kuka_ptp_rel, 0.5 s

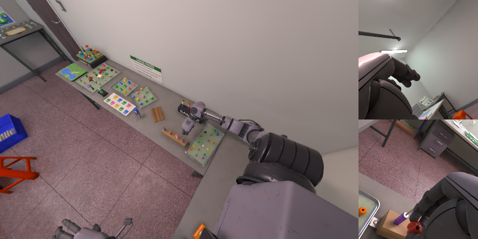R joints -8 40 94 76 -79 -84, 343 -395 161, 0 0 -100, 16 99 0, 15, tips 15 31 124, 22 61 125, 5 61 125, -12 43 56, -28 40 51. L joints -26 8 136 136 31 -134, 443 257 384, 75 26 -61, -59 -17 -79, 96, tips 15 12 123, 26 -105 124, 5 -106 125, -16 -106 122, -40 -102 103. Torso joints 666. Base. Camera 197 -55 983, 28 -42 -87, -83 -55 0

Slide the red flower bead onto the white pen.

R: PTP_REL {A1 15.27, A2 -11.93, A3 -6.49, A4 -11.73, A5 -17.23, A6 -6.48}
R: GRIP(0.5)
L: PTP_REL {A1 -0.05, A2 -0.01, A3 0.02, A4 -0.03, A5 -0.02, A6 0.02}
